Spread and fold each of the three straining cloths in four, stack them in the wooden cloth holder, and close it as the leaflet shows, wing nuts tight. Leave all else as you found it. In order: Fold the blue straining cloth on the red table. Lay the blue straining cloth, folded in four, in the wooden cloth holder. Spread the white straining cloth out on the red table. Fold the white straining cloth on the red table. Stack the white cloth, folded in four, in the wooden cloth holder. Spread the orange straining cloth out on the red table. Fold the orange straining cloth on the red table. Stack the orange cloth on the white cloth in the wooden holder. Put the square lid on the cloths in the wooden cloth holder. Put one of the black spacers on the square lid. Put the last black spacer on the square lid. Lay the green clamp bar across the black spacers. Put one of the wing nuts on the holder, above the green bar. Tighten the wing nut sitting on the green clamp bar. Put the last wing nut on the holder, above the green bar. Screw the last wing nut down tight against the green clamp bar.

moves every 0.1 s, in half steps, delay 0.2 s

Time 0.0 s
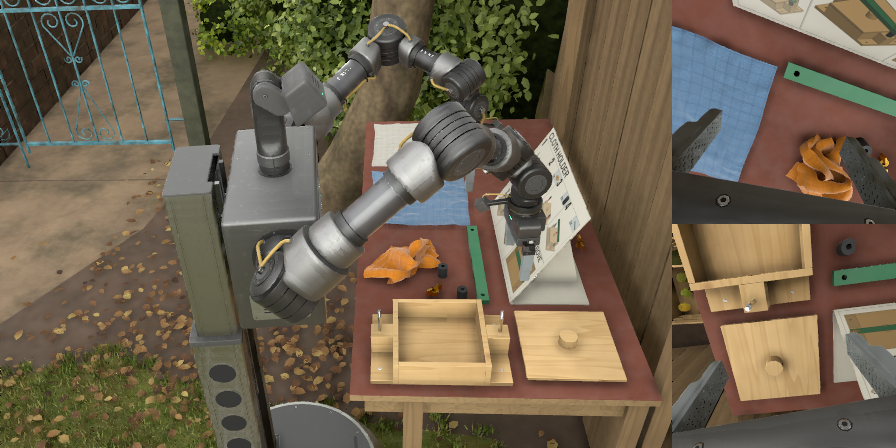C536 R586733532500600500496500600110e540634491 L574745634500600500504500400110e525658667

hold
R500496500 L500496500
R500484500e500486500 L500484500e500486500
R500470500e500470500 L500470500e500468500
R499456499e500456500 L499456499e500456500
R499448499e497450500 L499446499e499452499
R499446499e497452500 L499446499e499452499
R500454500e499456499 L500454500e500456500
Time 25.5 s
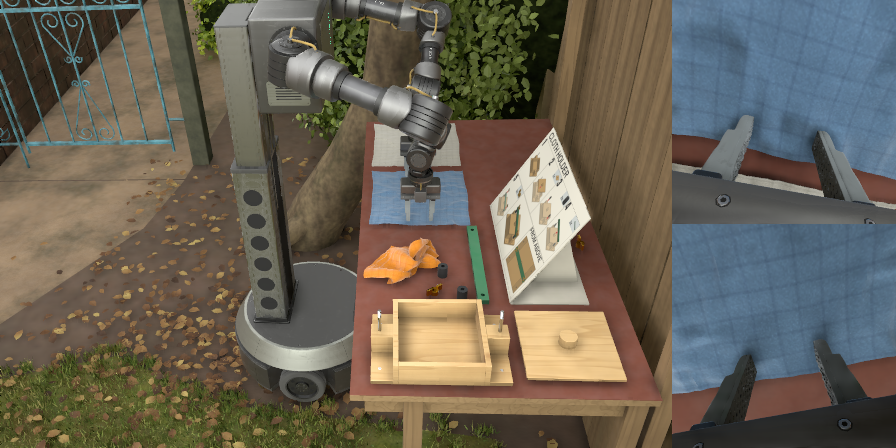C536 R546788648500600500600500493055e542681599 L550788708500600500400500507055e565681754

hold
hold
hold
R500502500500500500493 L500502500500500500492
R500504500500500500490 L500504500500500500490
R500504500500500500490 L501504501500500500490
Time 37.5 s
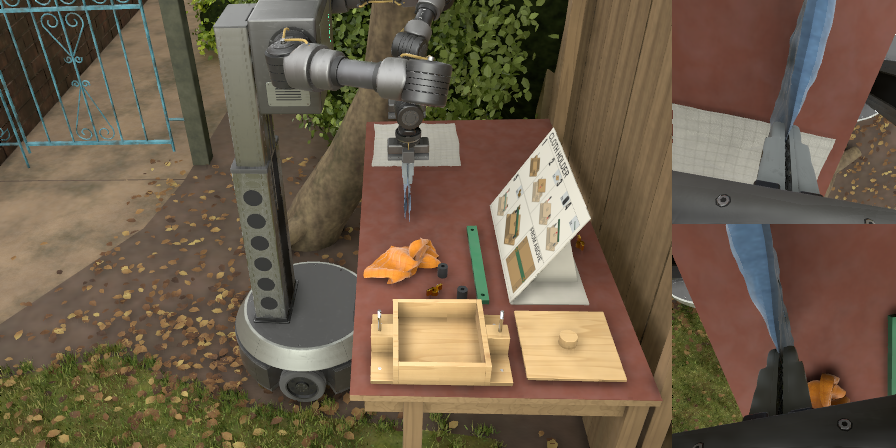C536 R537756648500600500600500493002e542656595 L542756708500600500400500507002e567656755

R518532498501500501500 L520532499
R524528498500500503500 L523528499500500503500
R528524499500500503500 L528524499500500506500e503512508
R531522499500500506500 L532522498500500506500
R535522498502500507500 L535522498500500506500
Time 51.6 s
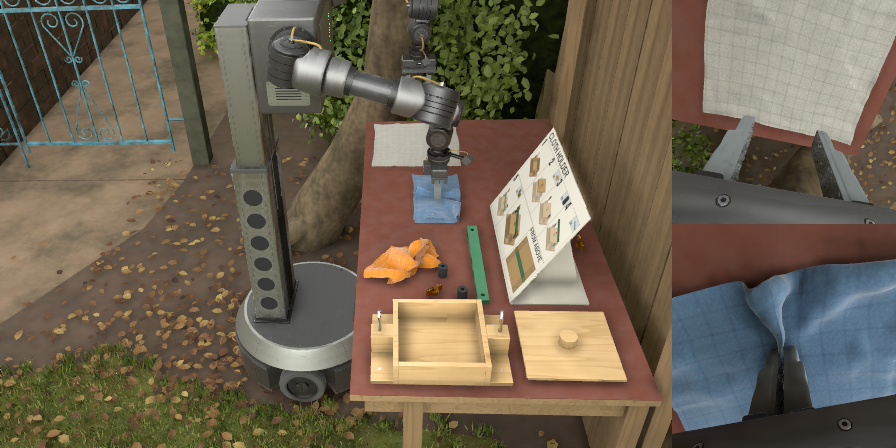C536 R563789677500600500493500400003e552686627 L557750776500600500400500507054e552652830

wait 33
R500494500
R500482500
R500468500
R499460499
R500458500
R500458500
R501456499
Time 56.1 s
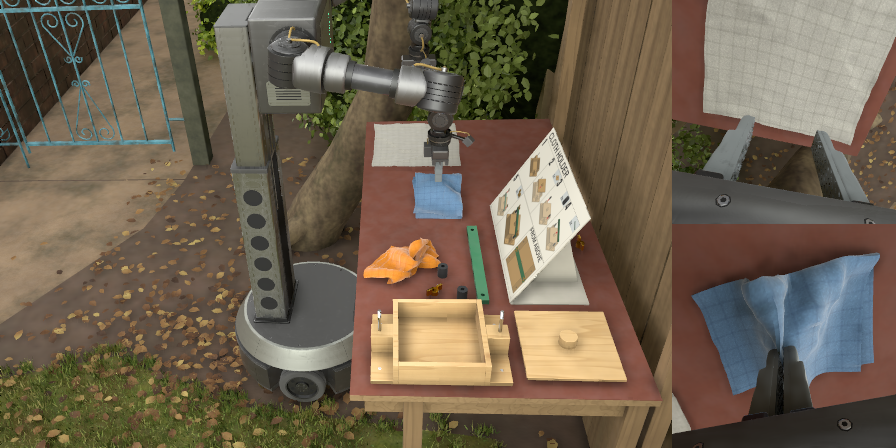C536 R563773677500600500493500400003e554675624 L557750776500600500400500507054e552652830

R498458496
R497458494
R496458493e500462492
R496458493e500450497 Le500500500
R497456492e499442499
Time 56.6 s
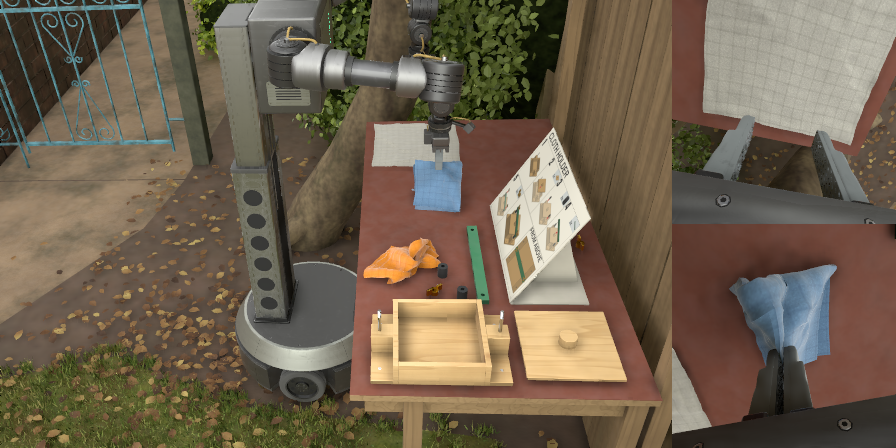C536 R563761677500600500493500400003e554668622 L557750776500600500400500507054e552652830

R496458493e497452494
R496466493e496466493
R497478494e497482494
R498490496
hold
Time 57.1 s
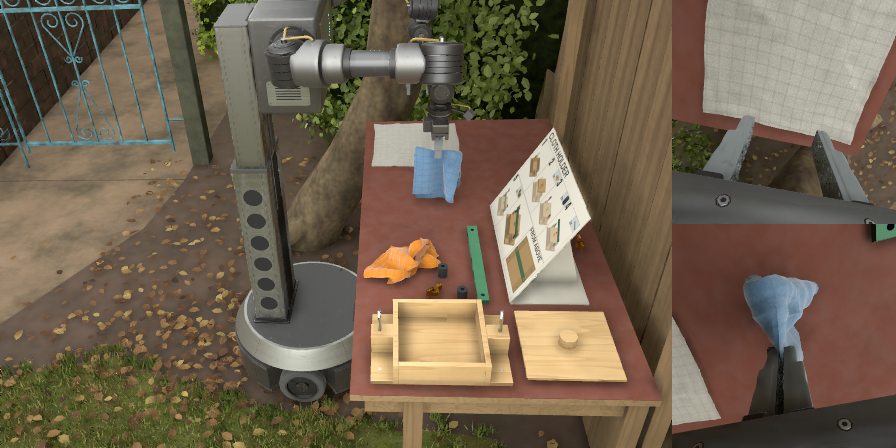C536 R562751675501600500493500400003e553656621 L557750776500600500400500507054e552652830

hold
hold
hold
hold
hold
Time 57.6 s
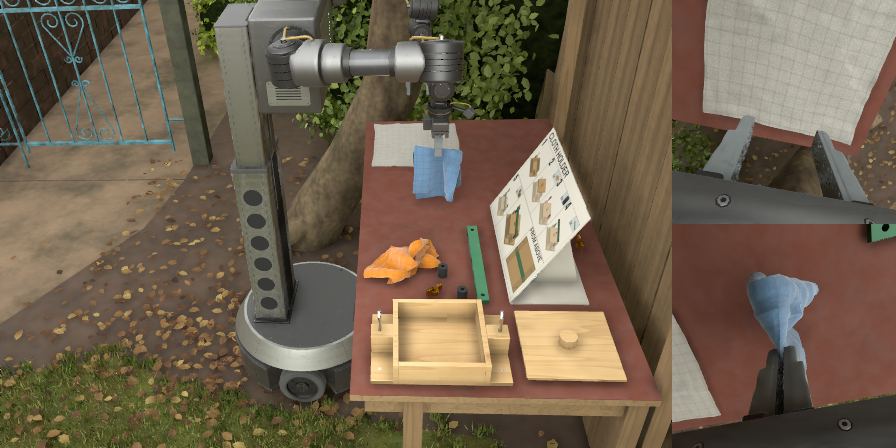C536 R562750674500600500493500400003e553655620 L557750776500600500400500507054e552652830

hold
hold
hold
hold
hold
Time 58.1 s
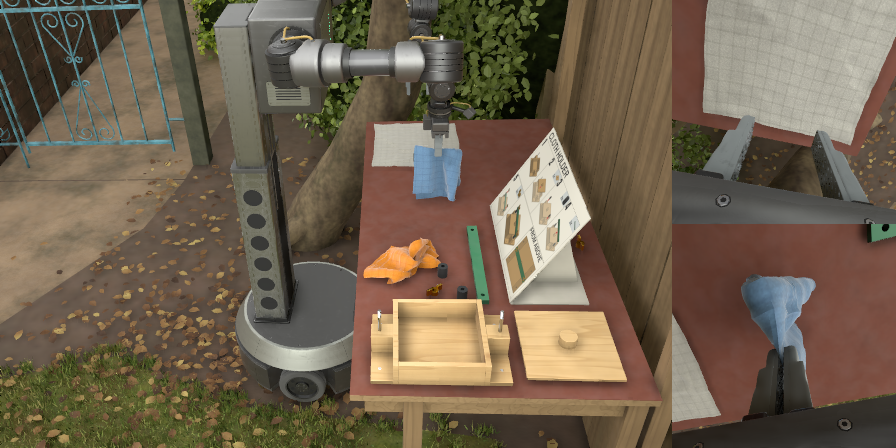C536 R562750674500600500493500400003e553655620 L557750776500600500400500507054e552652830

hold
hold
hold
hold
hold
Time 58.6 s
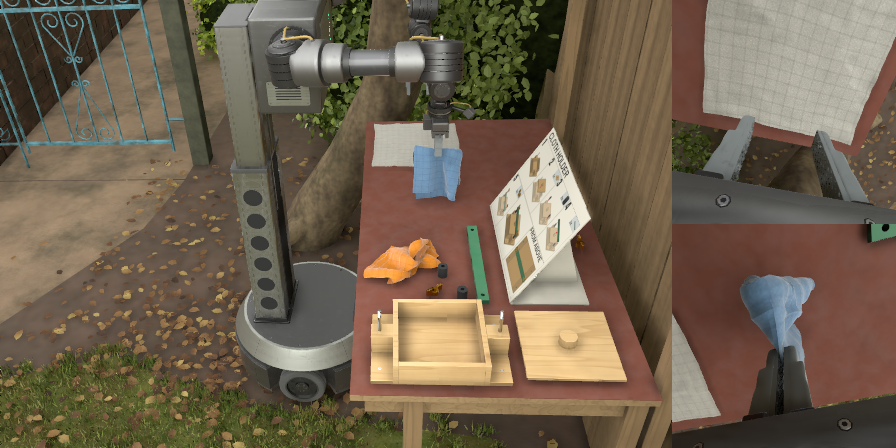C536 R562750674500600500493500400003e553655620 L557750776500600500400500507054e552652830

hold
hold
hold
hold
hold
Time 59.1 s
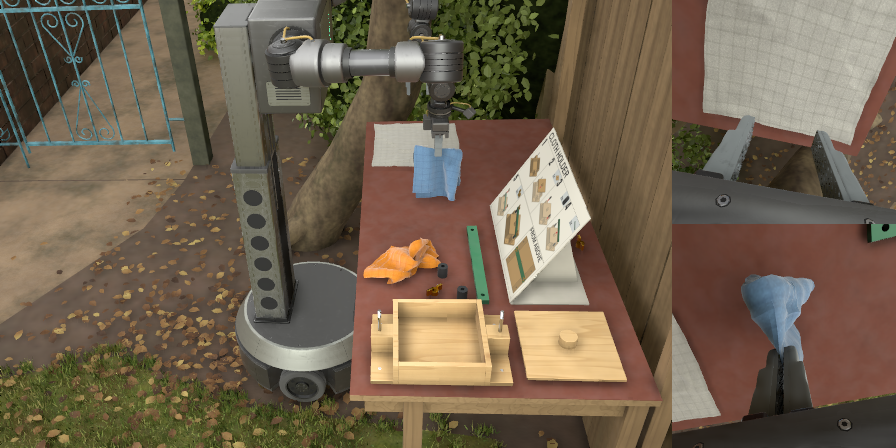C536 R562750674500600500493500400003e553655620 L557750776500600500400500507054e552652830

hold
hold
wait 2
R497492483
R493482466
R492472445
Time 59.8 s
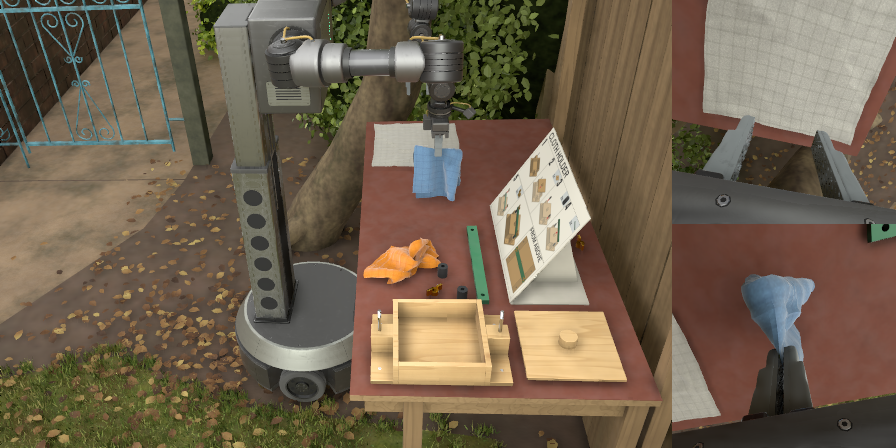C536 R561750674500600500493500400003e553655620 L557750776500600500400500507054e552652830

R488468434
R488466425
R488470422
R487474421
R488480420e454480432
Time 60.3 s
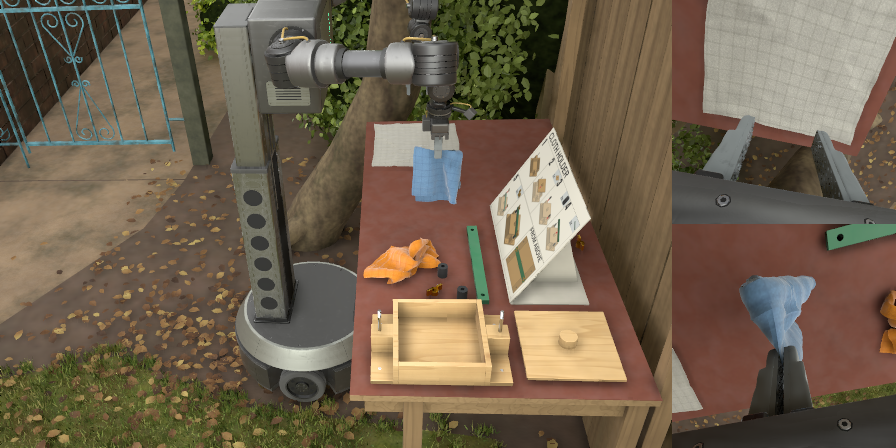C536 R559742659501600500493500400003e547650606 L557750776500600500400500507054e552652830

R488484417499500501500
R486490413
R485492411497500500500e446476441
R486494407494500500500e446472446
R486492407493500502500e448484450
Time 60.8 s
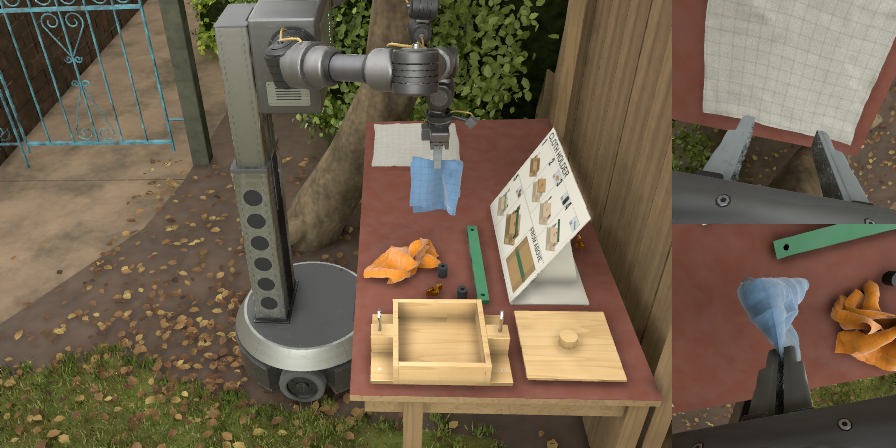C536 R556738637500600500494500400003e535646588 L557750776500600500400500507054e552652830

R486494407493502502500e446494452
R486496404492500500500
R486496401492500500500
R486496401492500500500 L500498500
R486496401490500502500
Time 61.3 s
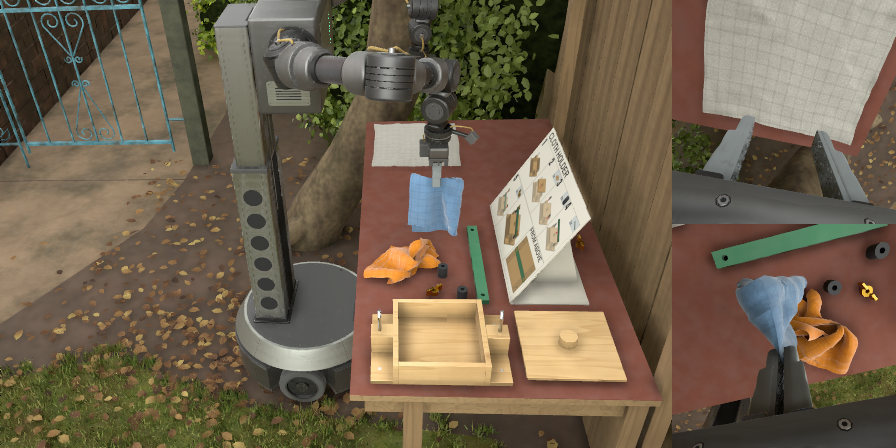C536 R552737612500600494494494400003e521642574 L557750776500600500400500507054e552652830

R490498403490500502500
R492498404492500500500
R493500403492500500500e451502473
R492500401492500500500
R493500400492500500500
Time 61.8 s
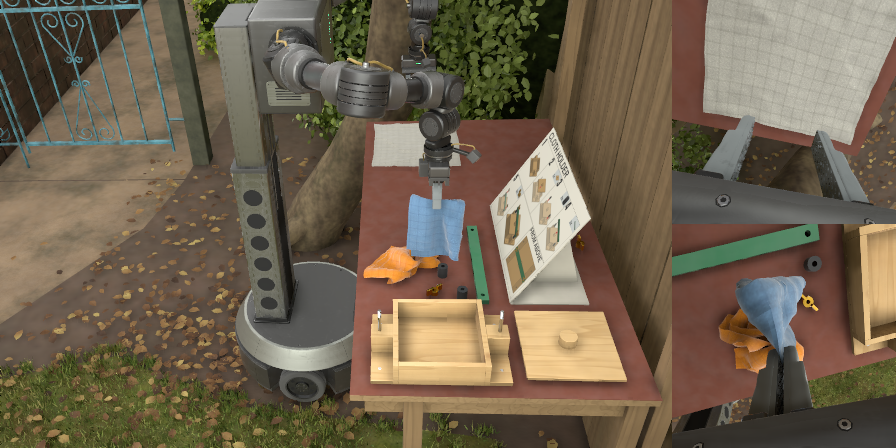C536 R549736587499599487494487401003e506645564 L557750776500600500400500507054e552652830

R493500400492500500500
R493500400492500500500
R493500400493500499500
R493500403493500499500
R493500403492500500500
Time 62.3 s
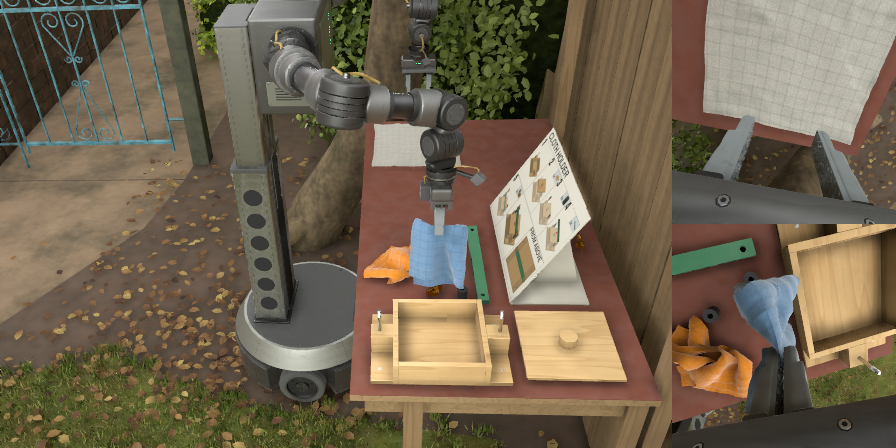C536 R548736561498598481494481402003e496647559 L557750776500600500400500507054e552652830

R493500403
R495502407493500502500
R493502408492500500500
R495500412493500499500
R495500415493500499500
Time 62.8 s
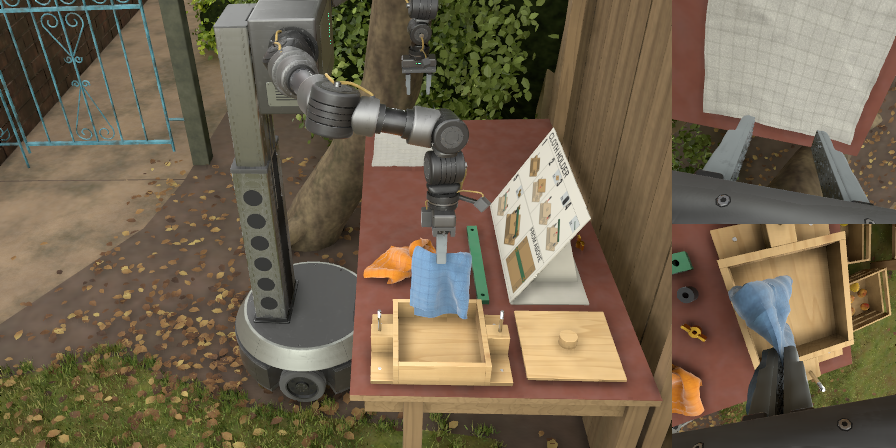C536 R546737535498597476494475403003e491650557 L557750776500600500400500507054e552652830

R495502418493500499500
R497502422494500500500
R497502425494500500500e518518504
R498502426494500500500e524522506
R495504429494500500500e526522508
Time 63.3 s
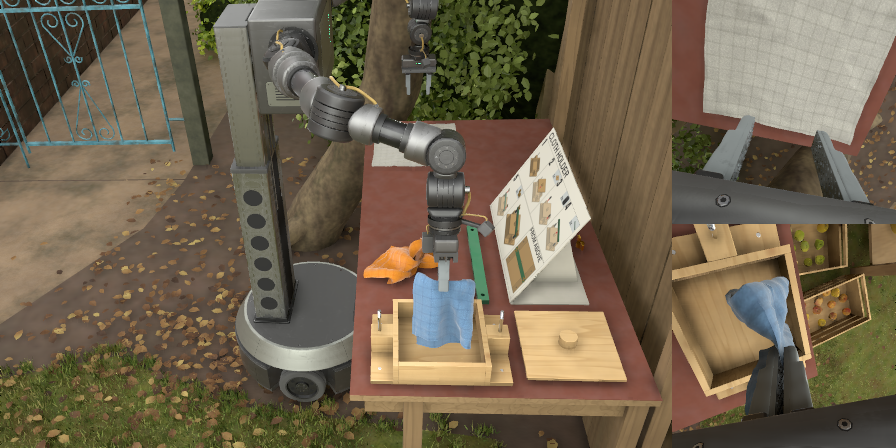C536 R544737514498596471494471405003e492652557 L557750776500600500400500507054e552652830

R497504431494500500500
R497504436494500500500
R499504449494500500500
R499502466
R500500483
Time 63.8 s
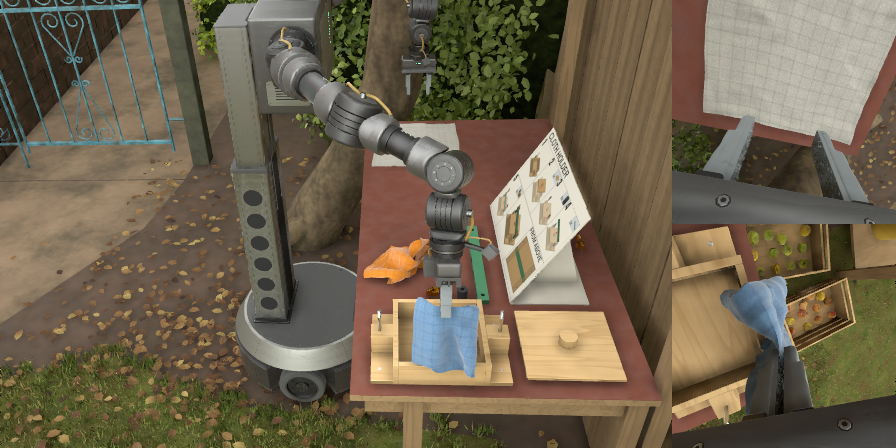C536 R543738496498594467494467406003e501658560 L557750776500600500400500507054e552652830

hold
hold
hold
R500500500
hold
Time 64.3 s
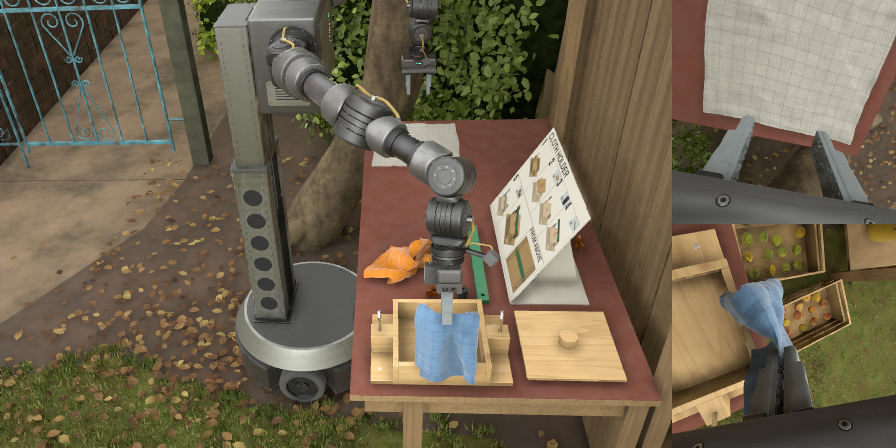C536 R543738493498594466494466406003e506660562 L557750776500600500400500507054e552652830

hold
hold
hold
hold
hold
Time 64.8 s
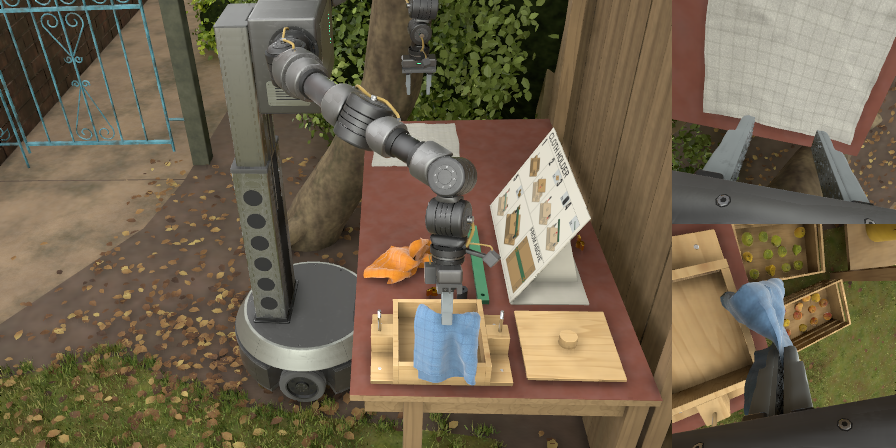C536 R543738493498594466494466406003e506660562 L557750776500600500400500507054e552652830

hold
hold
hold
hold
hold
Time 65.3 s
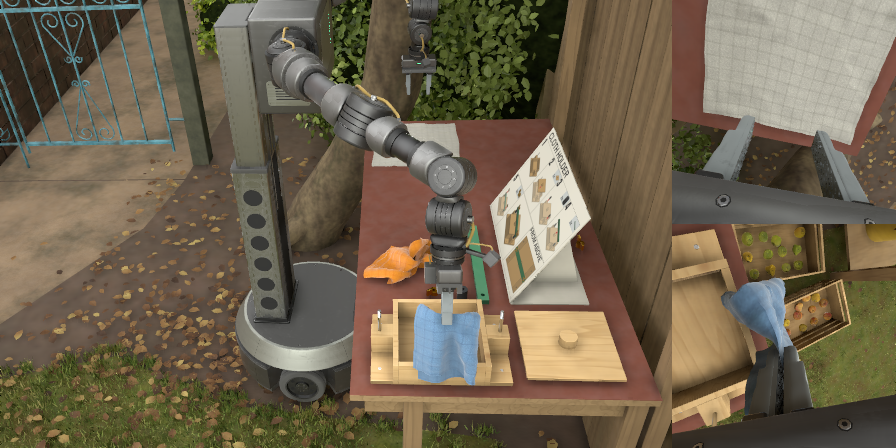C536 R543738493498594466494466406003e506660562 L557750776500600500400500507054e552652830

hold
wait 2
R500510494497500500500
R500522489494500500500
R498534487494500500500
R498538490
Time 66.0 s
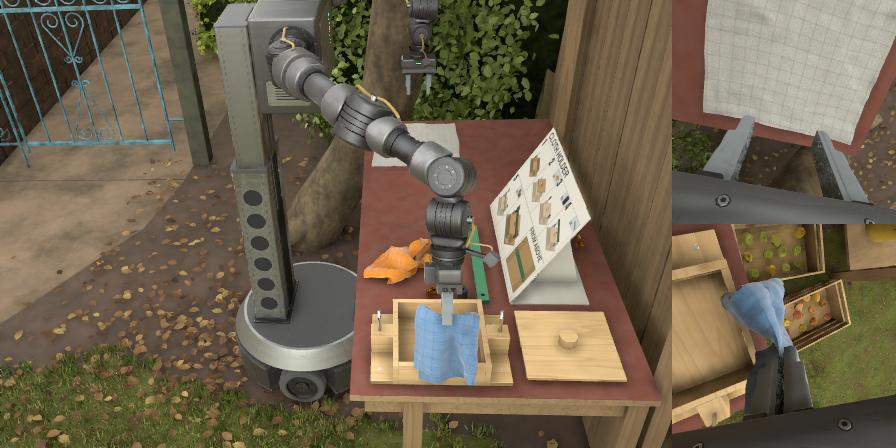C536 R543739492498594466494465406003e506661562 L557750776500600500400500507054e552652830

R501538499497500500500
R500536508
R502532518
R499528524
R502528527
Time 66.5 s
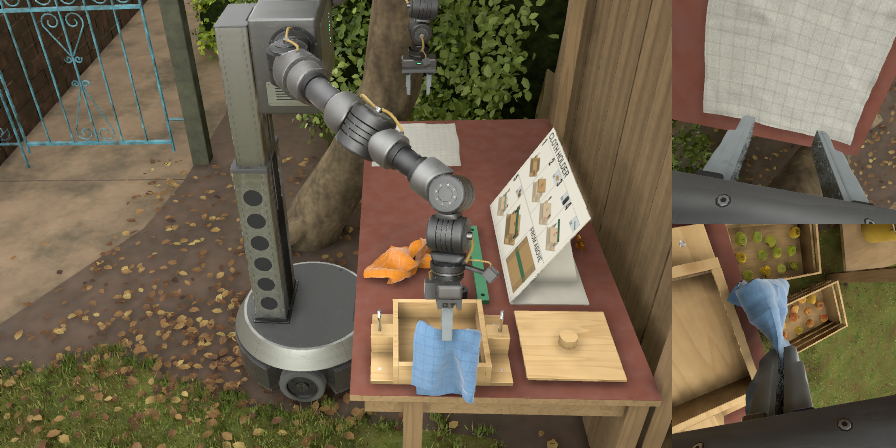C536 R543749491497593463494462408003e507667563 L557750776500600500400500507054e552652830

R502528527
R502526530501500499500
R502524530503500500500
R501522531503500500500
R501524531504500498500
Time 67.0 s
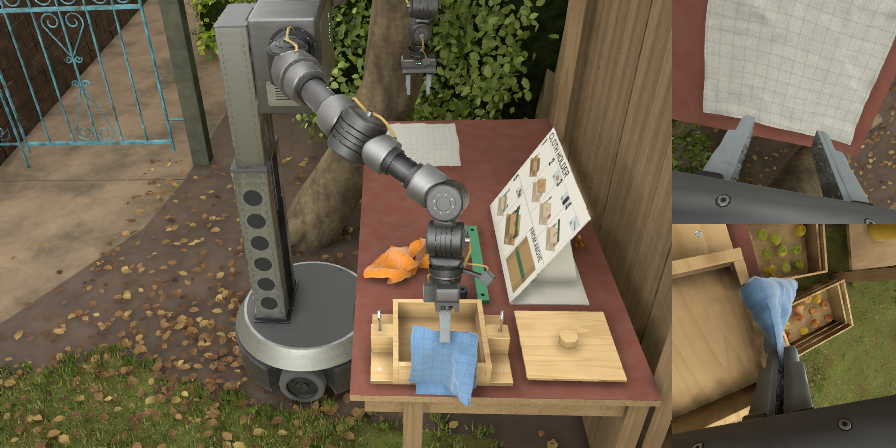C536 R543756498497593463494462408003e502667560 L557750776500600500400500507054e552652830

R499526530504500498500
R501526528504500501500
R503528525504500501500
R503530525504500498500
R502530524504500498500
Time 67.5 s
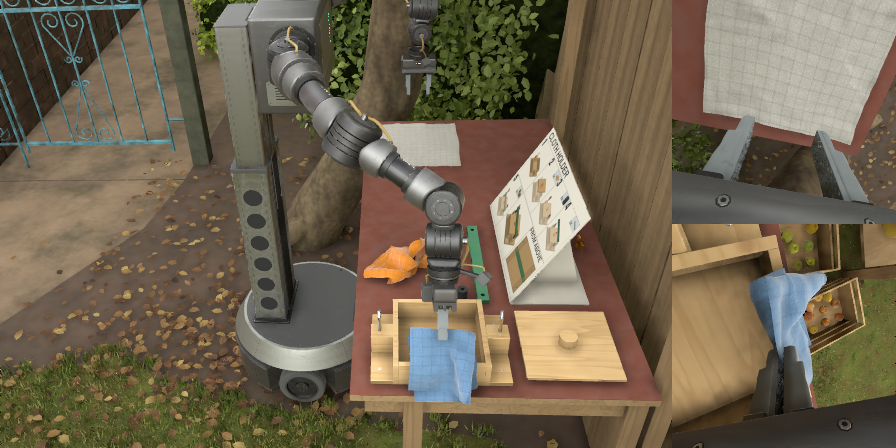C536 R544763506498594465493465406003e500669560 L557750776500600500400500507054e552652830

R501532523506500500500
R501532523
R501532523504500498500
R502530524504500498500
R501526523506500500500
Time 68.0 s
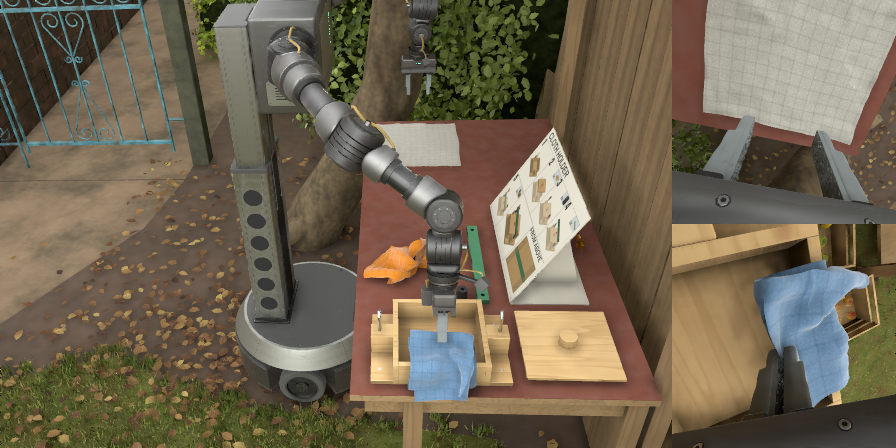C536 R544771512498595469493469405003e501673560 L557750776500600500400500507054e552652830

R502524524
R501526525504500501500
R502524527506500500500
R502522527
R502518527504500498500
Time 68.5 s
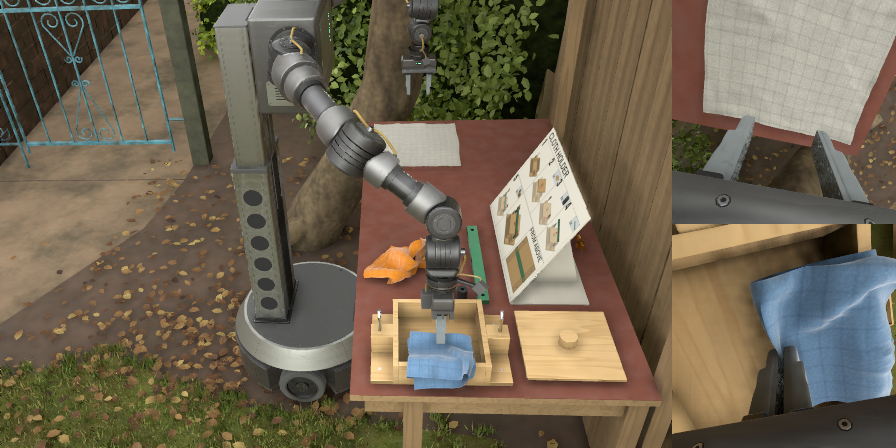C536 R545778518498596473493473404003e502676561 L557750776500600500400500507054e552652830

R502514527
R502510527504500498500
R501508528
R501506528504500501500
R501506528
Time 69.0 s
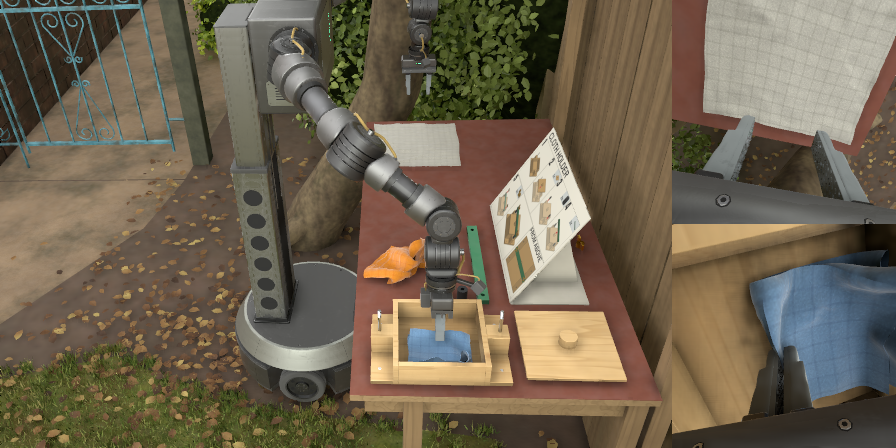C536 R545783525499597476493476403003e501678561 L557750776500600500400500507054e552652830

R502506530503500500500
R502504530
R501502523503500500500
R500502517
hold
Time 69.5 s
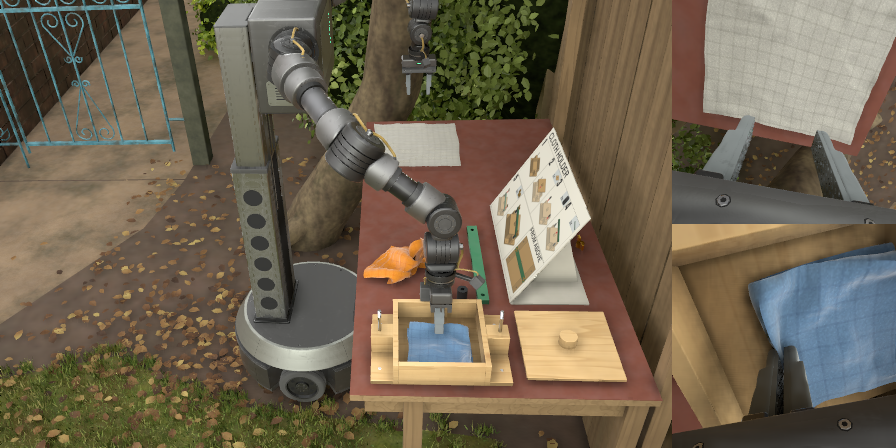C536 R546784532498598478493478403003e501678561 L557750776500600500400500507054e552652830

R500500503
hold
hold
R500500506506500500500
R500500511511500500500
R500500514516500498500
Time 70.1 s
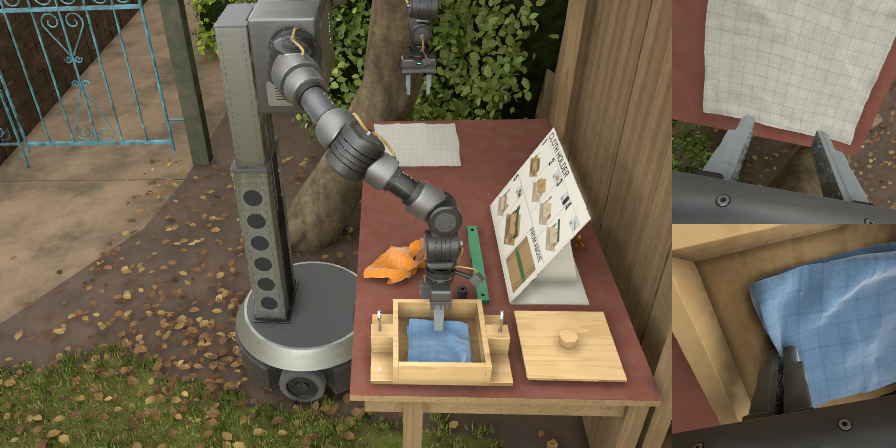C536 R546785534498598479493479402003e501678561 L557750776500600500400500507054e552652830

R500500514513500498500
R500500508508500500500
hold
R501500501
hold
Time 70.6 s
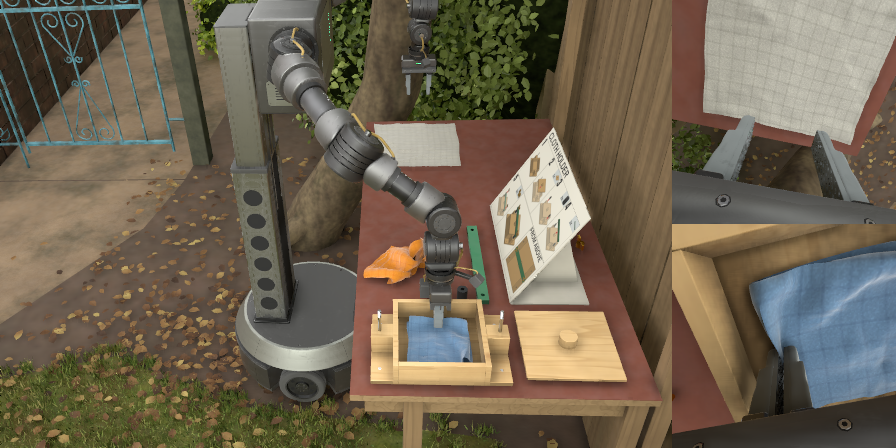C536 R546785537499599489493489401003e501678561 L557750776500600500400500507054e552652830

hold
hold
R500500500500500500507
hold
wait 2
R500498500500500500506
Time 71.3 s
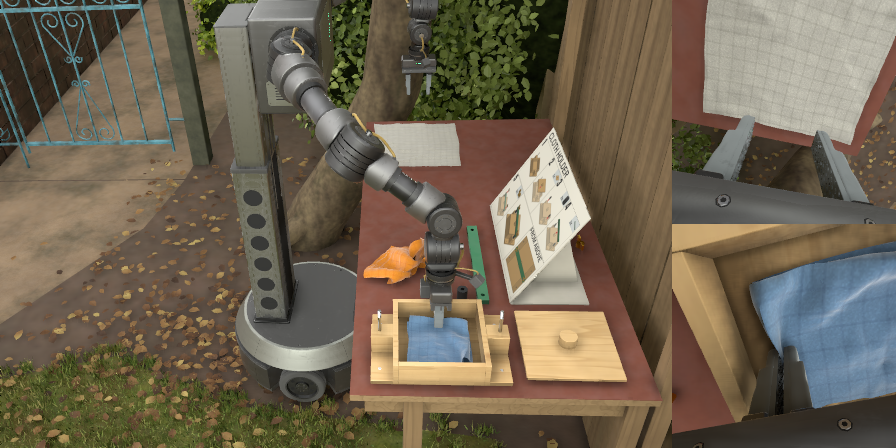C536 R546785537499599490493489401007e501678561 L557750776500600500400500507054e552652830

hold
hold
hold
R499496501
R499492501
R500486500
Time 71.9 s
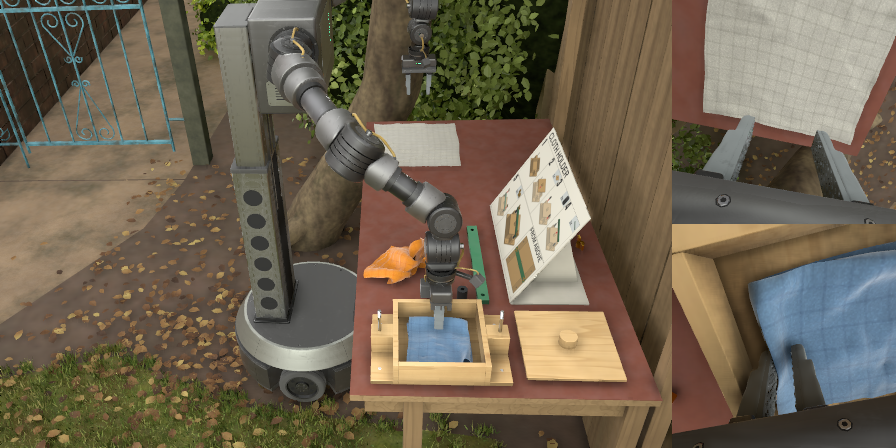C536 R546785537499599490493489401016e501678561 L557750776500600500400500507054e552652830

R500480500
R499474501501500499503
R499468501
R500462503503500500500
R500456503506500500500
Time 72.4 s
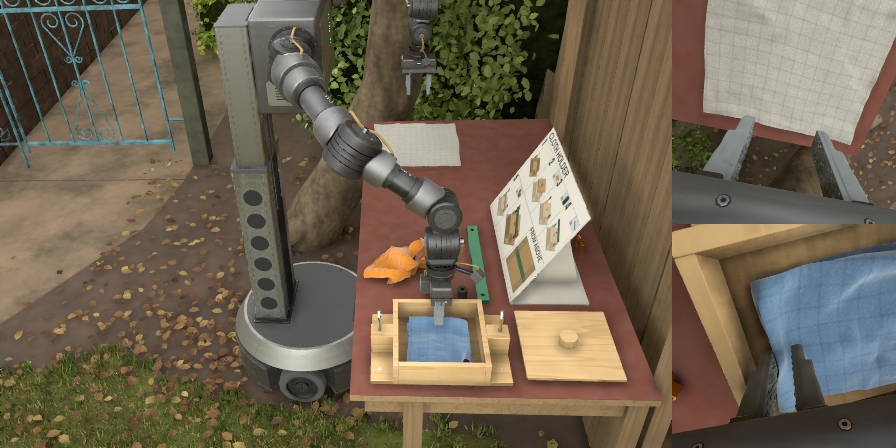C536 R546781538499599490493490401019e499675560 L557750776500600500400500507054e552652830

R500452506508498500506
R500448508508494500500
R500444511508492500506
R500440517510488501500
R500450517508488500500
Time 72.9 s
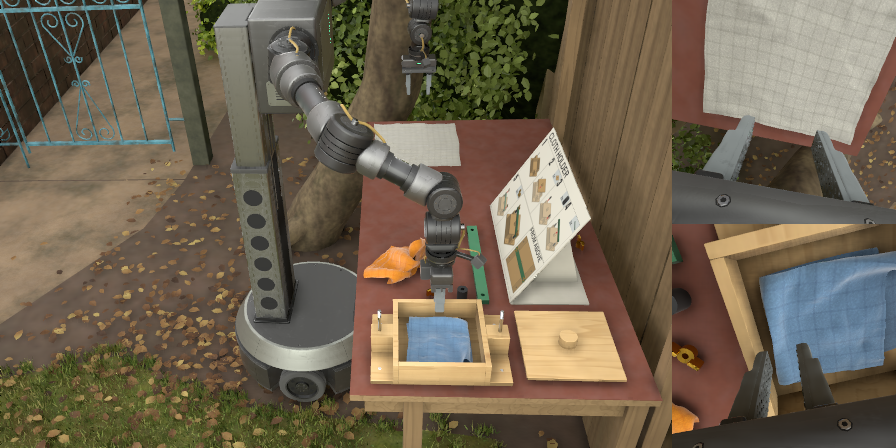C536 R546769539500600495495495400025e495670558 L557750776500600500400500507054e552652830

R500474508
hold
hold
hold
R501494523500494500503 L500500503
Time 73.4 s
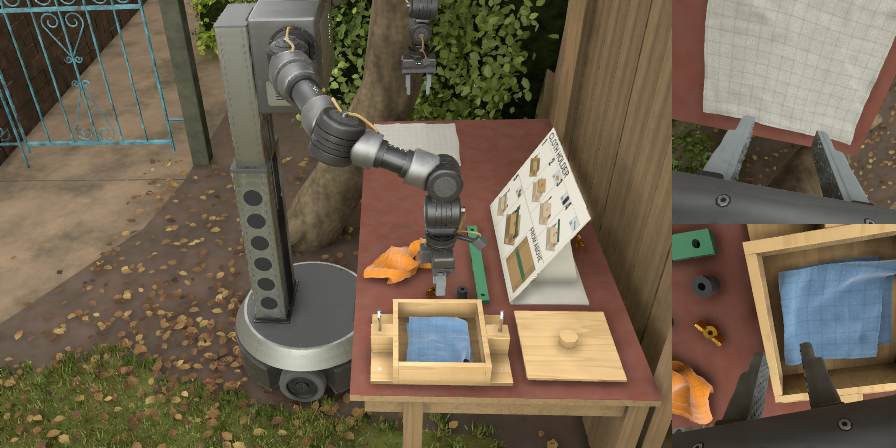C536 R546759541501600500502500400031e492666556 L557750776500600500400500507054e552652830

R498486548500490500507 L499500504
R498480575500484500500 L499502507
R497476591500480500505e494484497 L497502509e496502502
R498476598501478501500 L499502507
R500476599501478501504 L499502507
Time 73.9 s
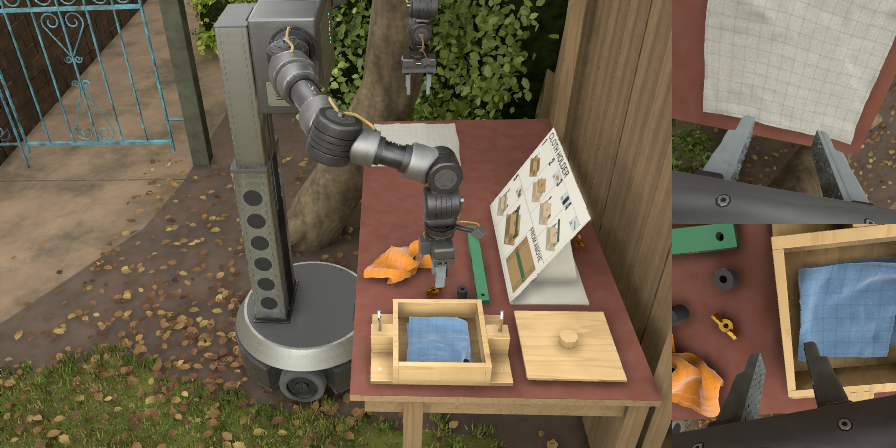C536 R546757550501600500508500400038e490665556 L557750777500600500400500507054e552652830

R500480599500478500500 L499502507
R498480600500478500503 L497504506
R498482600501478501500 L497504506
R498482600501478501503e543480519 L499504507
R501484600500478500500e550472520 L499504510
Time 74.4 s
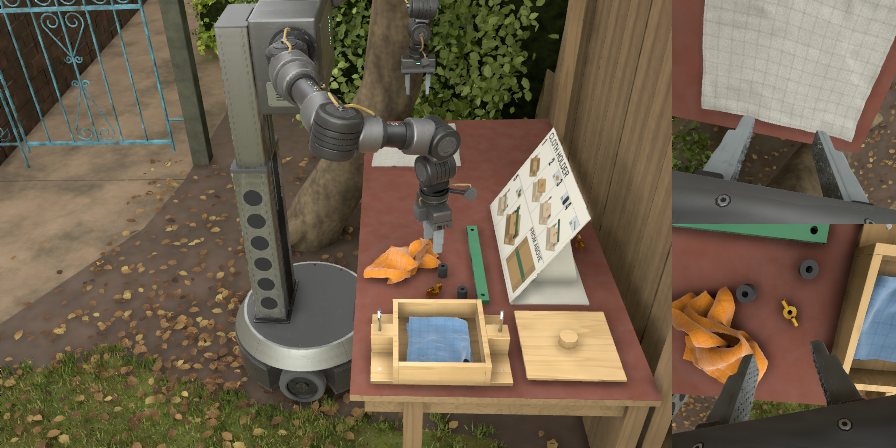C536 R546752575501600499528499404050e492662556 L557750778500600500400500507054e551653832

R501486600500478500500 L499504510
R498488603501478501500e562482531 L497504511
R498488606501476501500e567474536 L498504514
R501490606500478500500 L498506514
R503490607500476500503 L496506516
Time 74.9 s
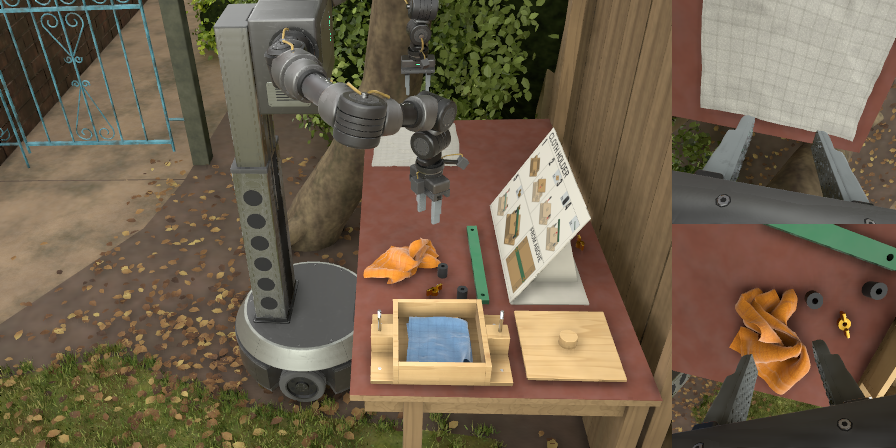C536 R546749600500600500546500411053e506657562 L557751779500600500400500507054e550653833

R503492613500476500500 L495506517
R503494616500474500500 L496506518
R503496619499474499500e584494580 L496508521
R503496622499472499500 L496508521
R503496627497470500500 L495508523
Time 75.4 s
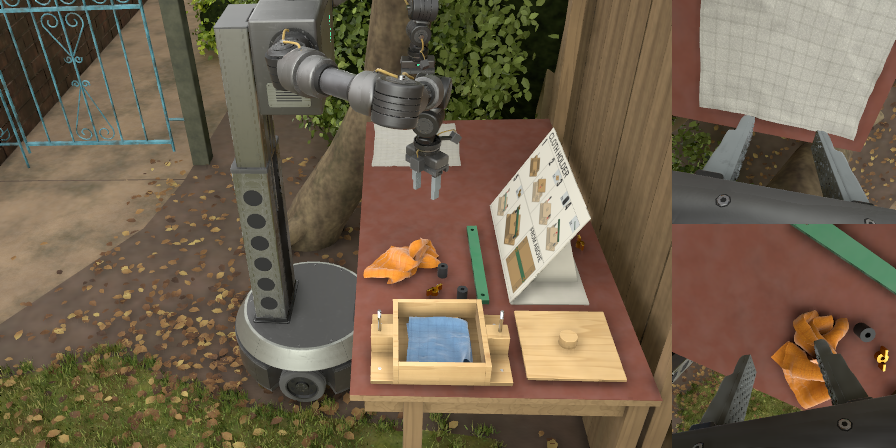C536 R547748626500600501565501424056e526654576 L557752780500600501400500508054e549654834

R502498632499470501500 L495508523
R502500632500470500500 L494508524
R502500632499470499500 L495510526
R502500632499470499500e550490616 L494510527
R502502634499470499500e541478625 L494512527
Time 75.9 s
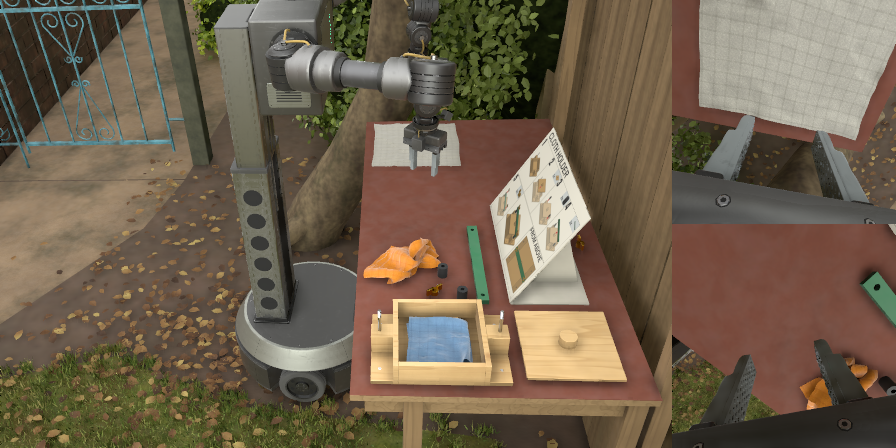C536 R549749654499600501582501443056e546655602 L557753780500600501400500508054e549655835

R503504627499470499500e530488617 L494512527
R503506627499472499500 L495514528
R503508622497474500500 L497514530
R503510619497476500500 L497516530
R504510612499478499500 L497518530
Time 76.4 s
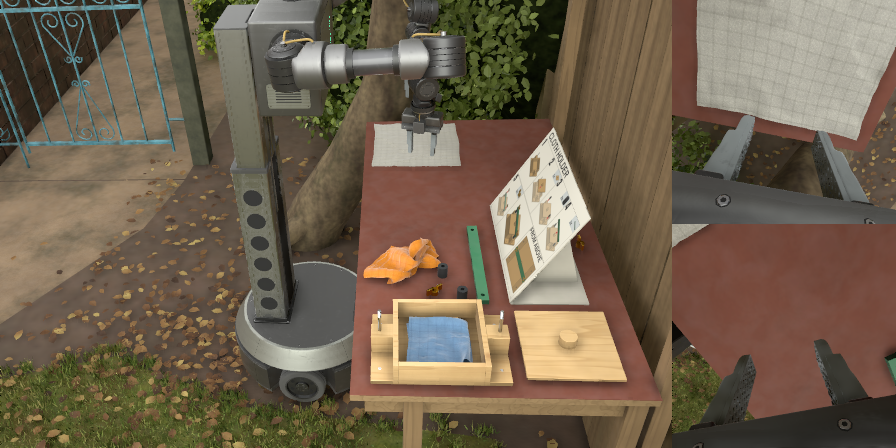C536 R550751683500600501594500467056e556654632 L557754781500600501400500508054e548656836

R503512607499480499500 L495518531
R503514599499484499500 L495520531
R502518590497486500500 L497522533
R502524582497490500500 L497528533
R502534576497494500500 L498538534
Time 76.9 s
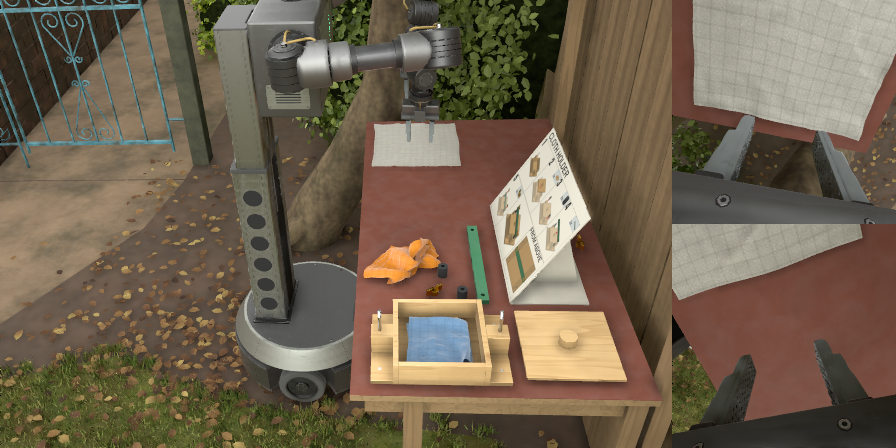C536 R552755706500600501599500485056e557658656 L556757782500600501400500508054e547658837

R500554572499496499500 L497558535
R500490506497502500500 L501508523497500500500
R500466486
hold
L498508523
